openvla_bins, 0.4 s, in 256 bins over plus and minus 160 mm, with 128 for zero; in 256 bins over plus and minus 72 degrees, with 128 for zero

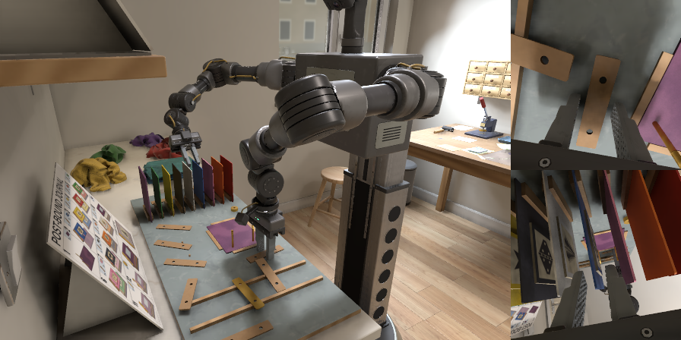R -222 -27 1168, 40 79 -47, 88 -18 44, 22. L 27 219 888, 1 93 36, -54 -30 79, 36. Base. Camera 1371, -1 -93 -36

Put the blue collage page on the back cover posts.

128 128 128 128 128 128 1 128 128 128 128 128 128 0 128 128 128
